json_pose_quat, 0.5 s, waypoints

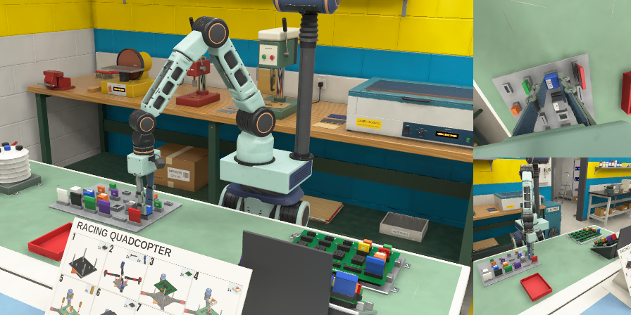R 411 -189 50, -1 0 -100, 100 2 -1, 27. Base. Camera 1628 828 744, -83 -47 -32, -50 87 2
{"arm": {"position": [0.411, -0.189, 0.050], "rotation": [0.003, -0.701, -0.713, 0.001], "gripper": 0.027}, "base": [0.000, 0.000, 0.000]}

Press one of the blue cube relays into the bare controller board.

{"arm": {"position": [0.410, -0.186, 0.082], "gripper": 0.000}}
